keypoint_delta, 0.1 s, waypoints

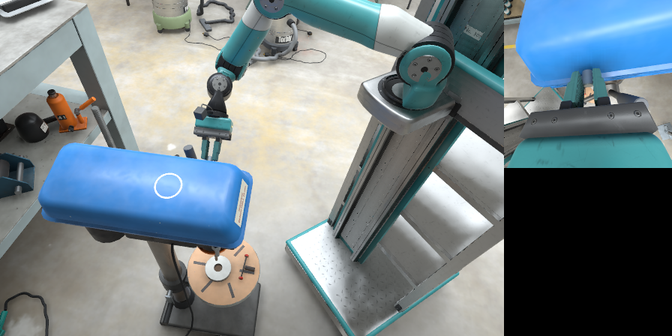R -92 680 579, -12 59 -80, -99 0 15, 18. Camera 1669, 2 78 62, 100 -3 0

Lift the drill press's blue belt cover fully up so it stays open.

R494434466482493499517493493
